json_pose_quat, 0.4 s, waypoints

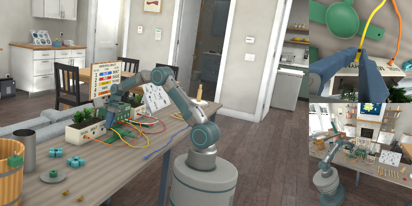R 701 -66 78, 7 25 -96, -5 97 25, 10. Base. Camera -337 1434 743, 42 -87 -25, -88 -45 11
{"arm": {"position": [0.701, -0.066, 0.078], "rotation": [0.037, -0.023, 0.991, 0.127], "gripper": 0.010}, "base": [0.000, 0.000, 0.000]}

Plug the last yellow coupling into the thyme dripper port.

{"arm": {"position": [0.702, -0.071, 0.050], "rotation": [0.020, -0.022, 0.990, 0.138], "gripper": 0.000}}
